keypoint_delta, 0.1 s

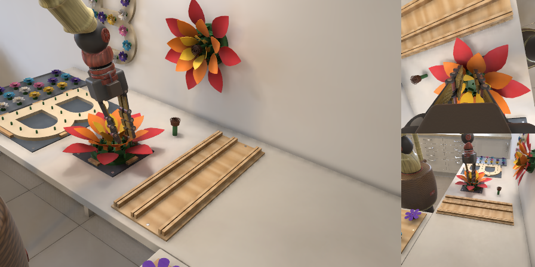R -185 563 928, 23 97 -1, -75 17 -64, 27. Base. Camera 647, 3 51 86, 100 -6 0

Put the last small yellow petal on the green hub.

R500501500510497509489502491 B500500500
